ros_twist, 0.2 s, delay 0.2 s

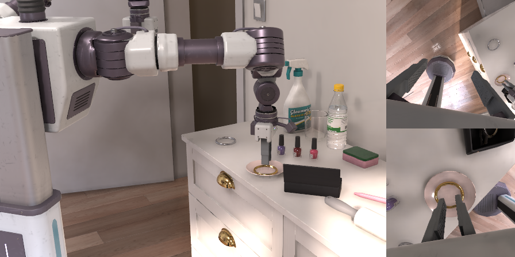R 423 -499 34, 0 0 -100, -100 -2 0, 22. L 565 -45 309, 0 0 -100, 0 -100 0, 104. Camera -1066 -829 690, 88 33 -33, 34 -94 -4

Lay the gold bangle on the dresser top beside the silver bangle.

right_twist: {linear: {x: -0.001, y: -0.001, z: -0.032}, angular: {x: -0.02, y: -0.01, z: 0.04}}
right_gripper: {position: 0.027}
left_twist: {linear: {x: 0.000, y: 0.000, z: 0.000}, angular: {x: 0.00, y: 0.00, z: 0.00}}
left_gripper: {position: 0.104}
